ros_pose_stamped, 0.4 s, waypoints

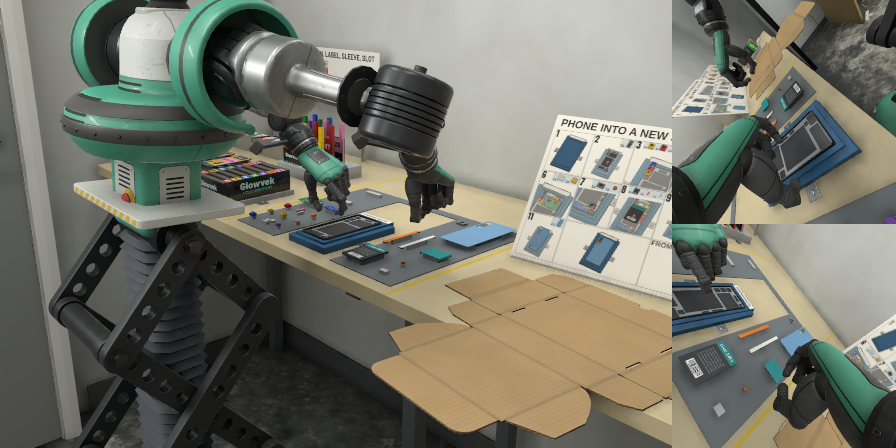R 390 -231 95, 1 0 -100, 90 43 1, 2, tips 17 34 107, 18 60 108, 6 43 75, -10 40 66, -21 39 60. L 383 34 55, 23 -4 -97, -2 100 -5, 39, tips 16 -8 119, 15 -82 116, 6 -43 74, -10 -40 66, -22 -39 59. Base. Camera -534 -1125 522, 59 74 -32, 78 -63 -1
right_pose: {position: {x: 0.3897, y: -0.2314, z: 0.0953}, orientation: {x: 0.532, y: 0.847, z: 0.005, w: 0.005}}
right_gripper: {position: 0.0025}
right_thumb: {thumb_x: 0.0174, thumb_y: 0.0341, thumb_z: 0.1065}
right_index: {index_x: 0.0183, index_y: 0.0598, index_z: 0.1080}
right_middle: {middle_x: 0.0061, middle_y: 0.0434, middle_z: 0.0746}
right_ring: {ring_x: -0.0099, ring_y: 0.0404, ring_z: 0.0662}
right_little: {little_x: -0.0209, little_y: 0.0394, little_z: 0.0597}
left_pose: {position: {x: 0.3834, y: 0.0337, z: 0.0552}, orientation: {x: -0.015, y: 0.993, z: -0.022, w: 0.113}}
left_gripper: {position: 0.0393}
left_thumb: {thumb_x: 0.0158, thumb_y: -0.0085, thumb_z: 0.1192}
left_index: {index_x: 0.0153, index_y: -0.0822, index_z: 0.1163}
left_middle: {middle_x: 0.0061, middle_y: -0.0432, middle_z: 0.0742}
left_ring: {ring_x: -0.0100, ring_y: -0.0403, ring_z: 0.0662}
left_little: {little_x: -0.0217, little_y: -0.0390, little_z: 0.0594}
base: {forward: 0.0000, left: 0.0000, turn_left: 0.000}

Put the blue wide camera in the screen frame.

right_pose: {position: {x: 0.3897, y: -0.2313, z: 0.0954}, orientation: {x: 0.532, y: 0.847, z: 0.005, w: 0.005}}
right_gripper: {position: 0.0029}
right_thumb: {thumb_x: 0.0173, thumb_y: 0.0334, thumb_z: 0.1066}
right_index: {index_x: 0.0180, index_y: 0.0593, index_z: 0.1080}
right_middle: {middle_x: 0.0060, middle_y: 0.0438, middle_z: 0.0744}
right_ring: {ring_x: -0.0092, ring_y: 0.0404, ring_z: 0.0662}
right_little: {little_x: -0.0206, little_y: 0.0394, little_z: 0.0598}
left_pose: {position: {x: 0.3656, y: 0.0842, z: 0.0578}, orientation: {x: -0.014, y: 0.996, z: -0.019, w: 0.083}}
left_gripper: {position: 0.0155}
left_thumb: {thumb_x: 0.0170, thumb_y: -0.0256, thumb_z: 0.1067}
left_index: {index_x: 0.0170, index_y: -0.0658, index_z: 0.1084}
left_middle: {middle_x: 0.0061, middle_y: -0.0431, middle_z: 0.0741}
left_ring: {ring_x: -0.0100, ring_y: -0.0404, ring_z: 0.0665}
left_little: {little_x: -0.0215, little_y: -0.0390, little_z: 0.0594}
base: {forward: 0.0001, left: 0.0000, turn_left: 0.000}
